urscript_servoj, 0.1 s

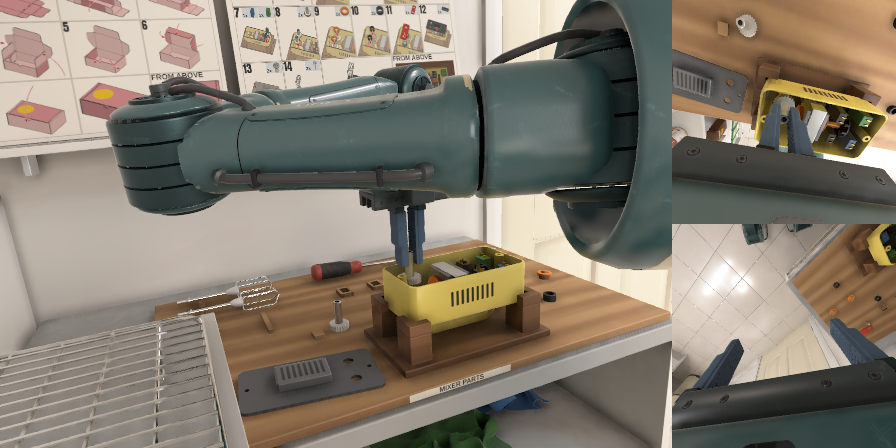R joints 133 15 -101 81 -49 98 -115, 415 -27 1236, 0 0 -100, 0 100 0, 110. L joints 78 90 -70 129 -85 96 69, 314 367 1014, 0 0 -100, 50 -87 0, 10. Torso joints 411. Base. Camera -270 352 1213, 95 18 -25, 16 -98 -9
servoj([2.3185, 0.2540, -1.7614, 1.4072, -0.8620, 1.7063, -2.0100]) # right
rq_move(0) # right
servoj([1.3554, 1.5721, -1.2185, 2.2470, -1.4842, 1.6742, 1.1979]) # left
rq_move(231) # left
set_torso([0.411])
set_base([0.000, 0.000, 0.0000])

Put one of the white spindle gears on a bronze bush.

servoj([1.3427, 1.5730, -1.2270, 2.2496, -1.4973, 1.6577, 1.1980]) # left
rq_move(255) # left
set_base([0.000, 0.000, -0.0001])
